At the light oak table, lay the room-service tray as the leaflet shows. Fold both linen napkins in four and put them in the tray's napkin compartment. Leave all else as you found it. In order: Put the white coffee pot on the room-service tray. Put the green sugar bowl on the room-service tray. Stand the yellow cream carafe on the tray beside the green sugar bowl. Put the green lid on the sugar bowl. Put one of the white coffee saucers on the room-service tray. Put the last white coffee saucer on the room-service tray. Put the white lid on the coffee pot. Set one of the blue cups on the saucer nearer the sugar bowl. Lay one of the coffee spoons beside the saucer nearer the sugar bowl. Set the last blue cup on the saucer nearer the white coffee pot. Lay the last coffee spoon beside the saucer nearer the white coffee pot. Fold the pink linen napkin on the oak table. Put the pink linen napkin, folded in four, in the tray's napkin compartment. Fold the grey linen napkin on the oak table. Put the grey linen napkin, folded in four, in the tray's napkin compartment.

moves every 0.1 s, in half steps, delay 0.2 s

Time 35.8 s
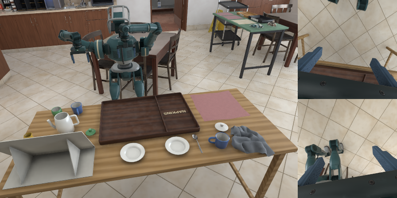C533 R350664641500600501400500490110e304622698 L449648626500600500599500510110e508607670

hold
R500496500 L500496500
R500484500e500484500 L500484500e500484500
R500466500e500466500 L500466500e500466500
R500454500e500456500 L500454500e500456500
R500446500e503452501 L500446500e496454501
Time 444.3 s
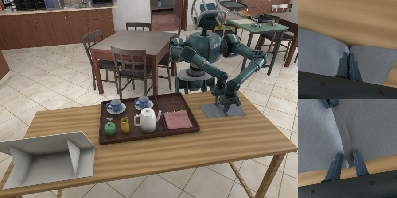C533 R616714545500599484400499493027e554617548 L619708520499599512400500492002e674632560

hold
R500506500500500500497
hold
R500506500500500500496
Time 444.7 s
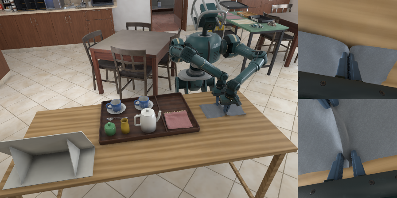C533 R616714545501599485400499493019e554617548 L619708520499599512400500492002e674632560

hold
R498506501500498500497
hold
R498506501500500500497
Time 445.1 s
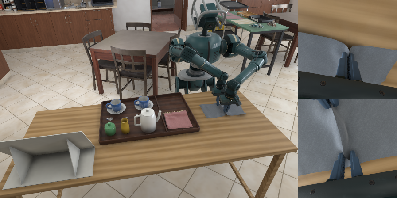C533 R616714545500599484400499493013e554617548 L619708520499599512400500492002e674632560

hold
R498504501500500500497
hold
R500506500
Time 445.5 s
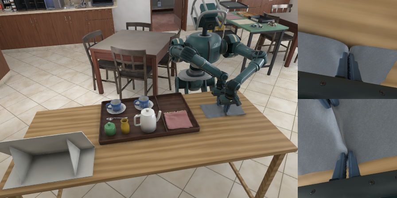C533 R616714545501599484400500492007e554617548 L619708520499599512400500492002e674632560

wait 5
R498500501502500499500
R498492501 L501498497
R501482502502500499500 L501496497
R501472502503500501500 L500492500
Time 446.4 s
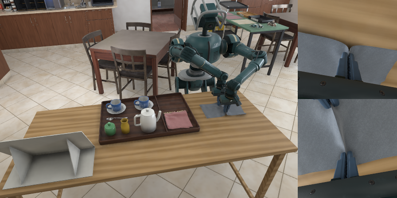C533 R616714545501599485400500492002e554617548 L619708520499599512400500492002e674632560

R498470501 L500490500
R500468500502500499500 L500488500
R500468500502500499500 L500484500
R500468500503500501500 L500480500
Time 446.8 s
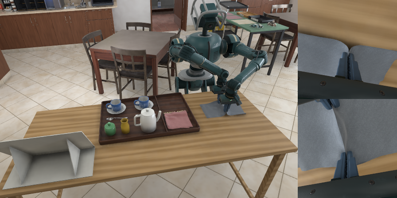C533 R616709545501599486400500492002e552614548 L619706519499599512400500492002e674632561

R500468500503500501500 L500474500
R498470501 L500468500
R498472501 L500466500
R500474500 L500468500
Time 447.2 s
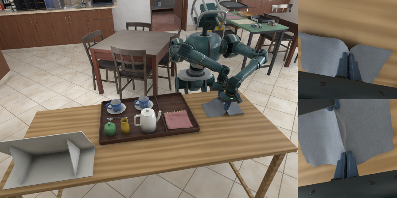C533 R616702545501599488400500493002e549611549 L619702519499599512400500492002e674629561

R502480499502500499500 L500474500
R500486500 L502480499
L500490500
R500498500
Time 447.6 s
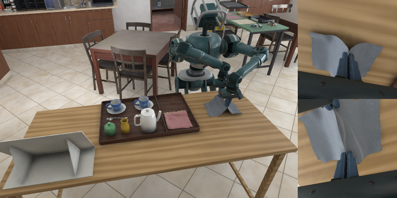C533 R616697545501599488400500493002e548609550 L619695519499599512400500492002e675626561

hold
hold
hold
R500492500 L500492500
R500482500 L502482499
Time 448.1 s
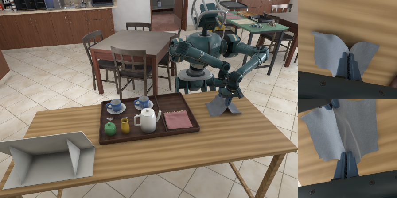C533 R616696545501599488400500493002e547608550 L619694519499599512400500492002e675625562

R500472500 L502472499
R501466502498500501500e497476510 L502468499
R501462502498498501500e498474511 L503466501
R503462503 L503466503
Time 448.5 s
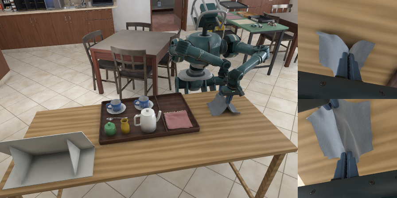C533 R616691545501599488400500493002e546607550 L620689519499599512400500492002e675624562

R504464500 L503466503
R505466502500498500500 L505466502501498502500
R508466503 L512466504
R514466508499496503500 L517468506501496502500
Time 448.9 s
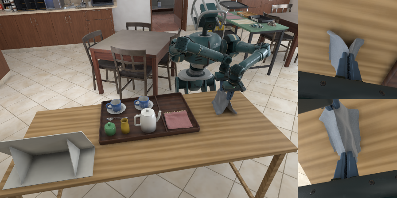C533 R616683546501599488400500492002e546602552 L620682520499599512400500492002e676620563

R519470510500496504500 L521470509500496504500
R524472512500496504500 L526472512500496504500
R524478512500496504500 L528476513500496504500
R524482512500494504500 L528482513499496503500
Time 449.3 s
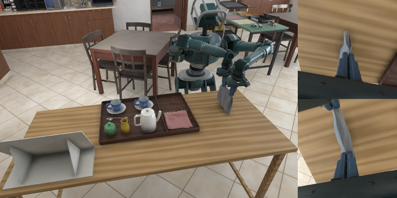C533 R620676547499599487401498489002e547599554 L624675522496599512401497489002e681617565

R525486514 L529486515501496502500
R525488516501496502500 L530488517501496502500
R528490517501496502500 L532490516501496502500
R529492519499496503500 L532492518499496503500
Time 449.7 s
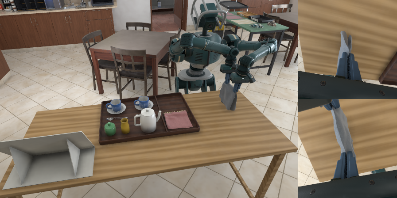C533 R625673550497599487401495486002e553598555 L631671525494599512401495486002e688615569

R529494519499498503500 L530494518
R526496518501498502500 L528494517501498502500
R520498514501498502500 L522498513501498502500
R514500510e518496508 L516500509
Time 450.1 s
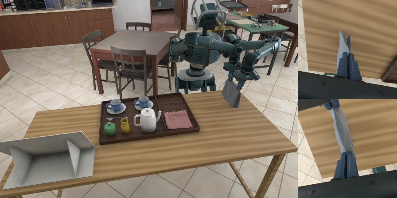C533 R631671554496599486402493484002e560598557 L637670529492599511401494484002e696614573

hold
R503500501 L503500501
R500500500
hold
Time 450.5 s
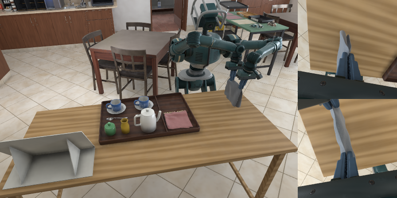C533 R634671556495599486402493483002e564597559 L640669530491599511402493483002e699614576

hold
hold
hold
hold
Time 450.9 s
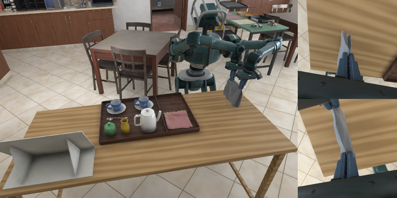C533 R634671556495599486402493483002e564597559 L640669530491599511402493483002e700614576

hold
hold
hold
hold
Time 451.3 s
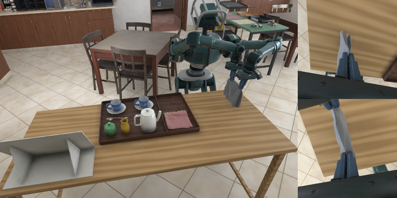C533 R634671556495599486402493483002e564597559 L640669530491599511402493483002e699614576

hold
hold
hold
hold
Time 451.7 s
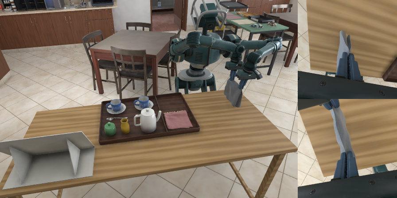C533 R634671556495599486402493483002e564597559 L640669530491599511402493483002e699614576

hold
hold
hold
hold
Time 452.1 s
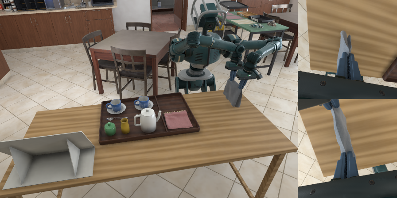C533 R634671556495599486402493483002e564597559 L640669530491599511402493483002e699614576

hold
hold
B499497500
B498493500
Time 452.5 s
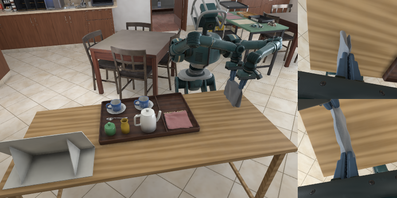C533 R634671556495599486402493483002e564597559 L640669530491599511402493483002e699614576

B497489499
B496485499
B495480499
B493476499
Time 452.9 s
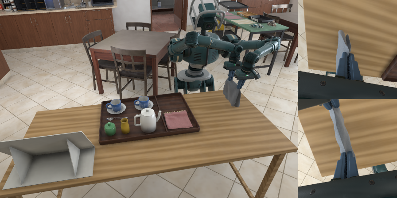C533 R630671556495599486402493483002e561597559 L637669531491599511402493484002e697614576

B492473498
B491470498
B491467498
B491465498
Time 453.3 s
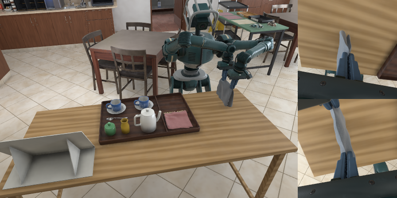C533 R619671558495599486402493484002e551597561 L625669532491599511402493484002e686614577

B490464498
B490463498
B489463497
B489463497
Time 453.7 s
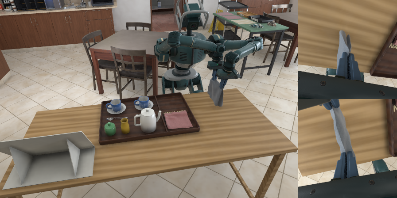C533 R603671560495599487402493484002e535597563 L609670534491599511401493485002e671614579

B490463498
B490464498
B491466498
B491468498
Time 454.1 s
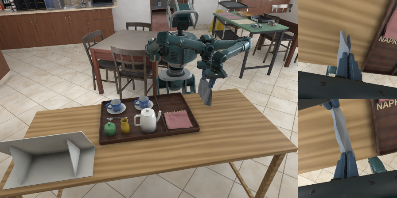C533 R585671562495599487401493485002e517597566 L591669537491599511401493485002e653614581

B492471498
B493474498
B494477499
B494481499
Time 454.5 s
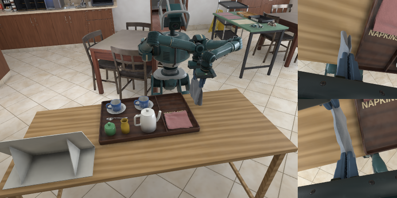C533 R571671564495599487401493486002e502597569 L577669539492599511401493486002e639614583

B496485499
B497490499
B498494500
hold
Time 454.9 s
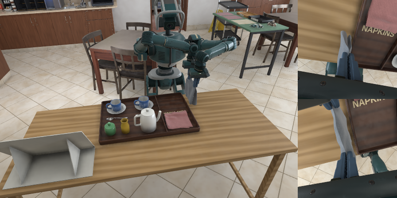C533 R563671566495599487401493486002e493597570 L568669540492599511401493486002e630614584

hold
hold
hold
hold
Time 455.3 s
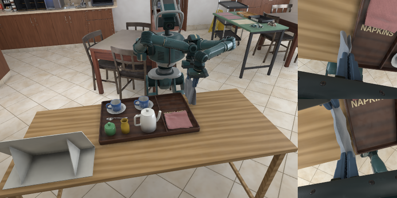C533 R562671566495599487401493486002e492597571 L567669540491599511401493486002e628614584

hold
hold
hold
hold
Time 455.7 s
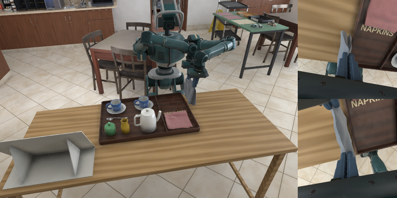C533 R562671566495599487401493486002e492597571 L567669540491599511401493486002e628614584

hold
hold
hold
hold
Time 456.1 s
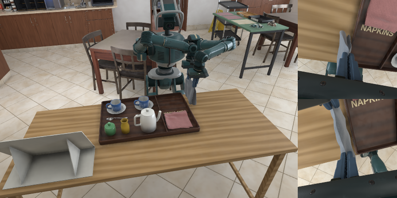C533 R562671566495599487401493486002e492597571 L567669540491599511401493486002e628614584

hold
hold
hold
hold
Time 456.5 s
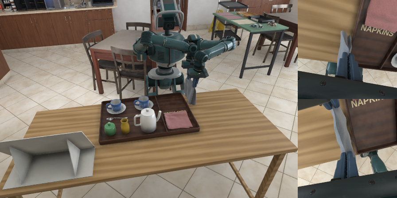C533 R562671566495599487401493486002e492597571 L567669540491599511401493486002e628614584

hold
hold
hold
hold
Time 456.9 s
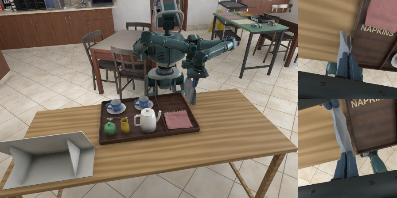C533 R562671566495599487401493486002e492597571 L567669540491599511401493486002e628614584

hold
hold
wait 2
R499508498 L499508498
R500518494 L500518494
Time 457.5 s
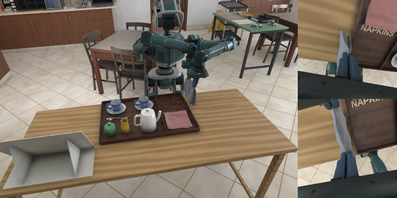C533 R562671566495599487401493486002e492597571 L567669540491599511401493486002e628614584

R499526492 L499526492
R496528491 L495528491
R489528493502500499500 L489528493
R483526494501502497500 L483526494
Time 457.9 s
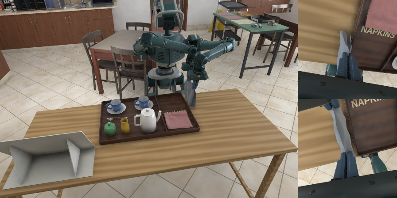C533 R562675565495599487401493486002e492599570 L567674539491599511401493486002e628616583

R474520495500500496500 L474520495
R469514497500500496500 L468514495
R466508496500500496500 L466508496
R466504494 L464502496499500498500
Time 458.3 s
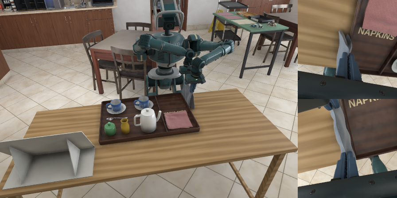C533 R557680563497599487401495486002e489601568 L563679538492599511401493486002e625618581

R464502495500500496500 L466502494
R464504496500500496500 L466504494499500498500
R466508496500500496500e461496500 L466508496500500496500
R468512495502500495500e461498500 L466512496
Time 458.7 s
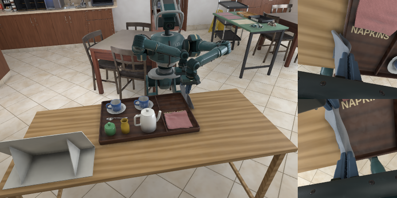C533 R550681562500599488401498486002e480601566 L555680537493599511401494486002e619619577

R468514495502500493500 L468516495500500496500
R470516494502500493500 L471518496
R471518496500500494500 L471518496500500496500
R473520495500500494500 L471518496500500496500
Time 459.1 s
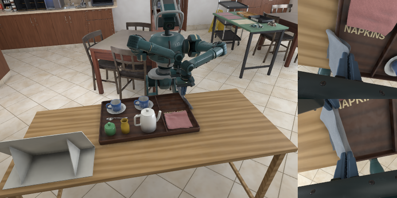C533 R543684561505599489401503486002e471601566 L548682536496599512401498486002e611619574

R473520495501500491500 L471520496500500496500
R473520495501500491500 L473522497500500494500
R473520495502500493500 L473522497500500494500
R473522495502500493500 L473522497500500494500
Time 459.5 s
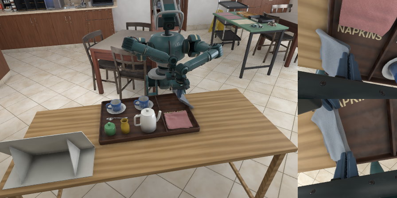C533 R537688561511599489401509486002e463603565 L542687535499599512401501486002e604621572

R474524495501500491500 L474522495502500493500
R475524497501500491500 L475524497502500493500
R475524497502500493500 L475524497500500494500
R474522495500500494500 L475522497500500494500
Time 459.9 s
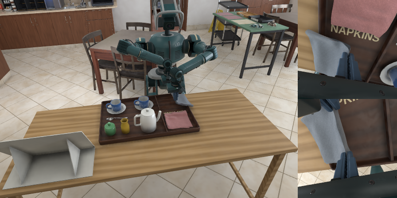C533 R531693560517598490402515486002e454607565 L536691534505599513401506486002e595624570

R474522495500500494500 L473522497502500493500
R473522495502500493500e469512508 L473524497502500493500
R473524497502500493500e469514508 L474524495500500494500
R475522497500500494500 L475522497500500494500
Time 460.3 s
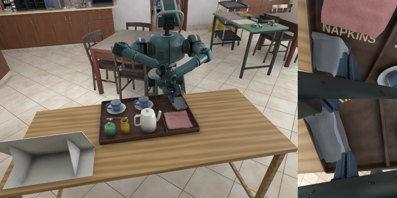C533 R525698559522597491403520486002e446611566 L530697533510599514402512486002e586627569

R477522496500500496500 L476522498500500494500
R479518495500500496500 L480518497500500494500
R484514497 L484514497500500494500
R489510498501500497500 L489510498500500496500
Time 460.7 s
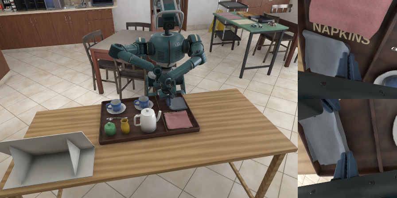C533 R520703558526596491404524486002e440615568 L525701533515598514402516486002e577631569

R493506498 L493506498
hold
hold
hold
